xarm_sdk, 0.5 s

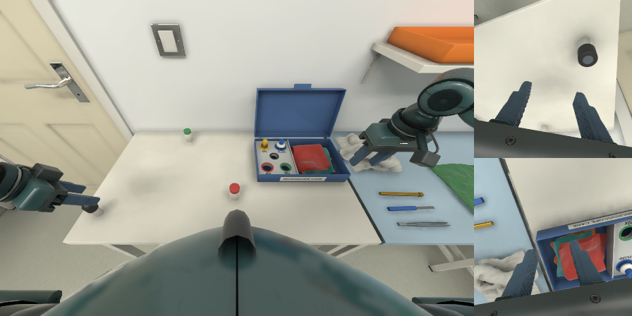R 395 -349 162, 14 1 -99, 0 100 1, 44. L 310 385 128, 34 -21 -92, 51 86 -1, 56. Base. Head 0 48. Camera 108 0 492, 67 0 -74, 0 -100 0
right.set_servo_cartesian([394.5, -348.6, 162.0, 179.2, 8.1, 180.0])
right.set_gripper_position(342)
left.set_servo_cartesian([310.0, 385.3, 128.3, -179.6, 23.5, 149.5])
left.set_gripper_position(436)
base.move(0.0, 0.0, 0.0)
head.move(0.0, 48.0)

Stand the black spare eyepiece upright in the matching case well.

right.set_servo_cartesian([394.5, -348.5, 161.7, 179.2, 8.1, 180.0])
left.set_servo_cartesian([294.9, 446.9, 110.1, -180.2, 23.3, 149.3])
base.move(0.0, 0.1, 0.0)
head.move(-0.1, 47.9)
